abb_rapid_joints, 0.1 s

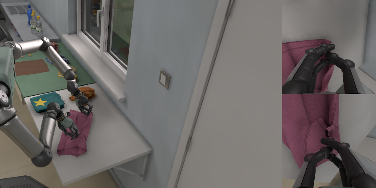R joints 32 19 -81 112 17 -102 81, 440 -8 821, 49 -16 -86, 81 -28 51, 0, tips 0 2 140, 23 -12 140, 0 15 150, -23 -11 140. L joints 76 55 -112 104 -28 -28 -73, 571 244 800, 48 -16 -86, 82 -27 51, 0, tips 0 -1 140, 23 6 141, 0 -16 149, -23 4 142. Torso joints 764. Base. Camera 321 -1327 2049, 31 77 -55, 95 -29 12
T_ROB_R: MoveAbsJ [31.9,19.3,-81.3,111.7,16.8,-102.4,81.0], vmax, fine, tool0;
T_ROB_R: g_MoveTo 0.0;
T_ROB_R: Set_thumb [0.0,2.3,140.3];
T_ROB_R: Set_index [23.0,-11.7,140.2];
T_ROB_R: Set_middle [0.0,15.1,149.9];
T_ROB_R: Set_ring [-23.0,-10.8,140.4];
T_ROB_L: MoveAbsJ [76.3,55.0,-112.4,104.5,-28.3,-27.6,-73.4], vmax, fine, tool0;
T_ROB_L: g_MoveTo 0.0;
T_ROB_L: Set_thumb [0.0,-1.1,140.1];
T_ROB_L: Set_index [23.0,6.0,141.0];
T_ROB_L: Set_middle [0.0,-15.6,148.9];
T_ROB_L: Set_ring [-23.0,4.2,141.8];
Set_torso [764.4];
Set_base [0.0,0.0,0.0];

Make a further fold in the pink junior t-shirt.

T_ROB_R: MoveAbsJ [34.2,19.2,-87.4,110.6,16.4,-101.5,86.9], vmax, fine, tool0;
T_ROB_R: Set_thumb [0.0,17.0,130.4];
T_ROB_R: Set_index [23.0,-11.9,140.1];
T_ROB_R: Set_middle [0.0,-10.1,138.9];
T_ROB_R: Set_ring [-23.0,-10.3,140.2];
T_ROB_L: MoveAbsJ [74.9,56.0,-113.0,105.2,-24.5,-28.7,-75.7], vmax, fine, tool0;
T_ROB_L: Set_thumb [0.0,-14.7,131.2];
T_ROB_L: Set_index [23.0,5.6,141.0];
T_ROB_L: Set_middle [0.0,7.4,139.6];
T_ROB_L: Set_ring [-23.0,6.0,140.9];
